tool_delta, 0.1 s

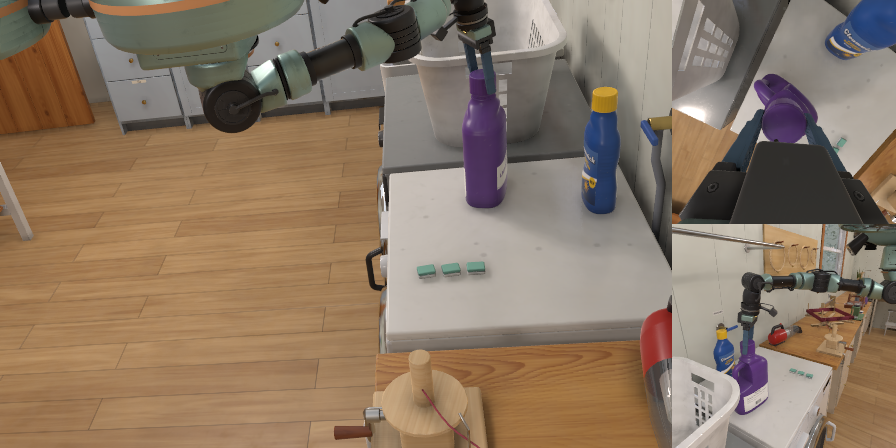R 228 653 1479, 13 99 5, 34 0 -94, 57. Camera 1777, -8 55 83, 99 14 0

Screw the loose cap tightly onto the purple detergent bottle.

R499500506500500500490
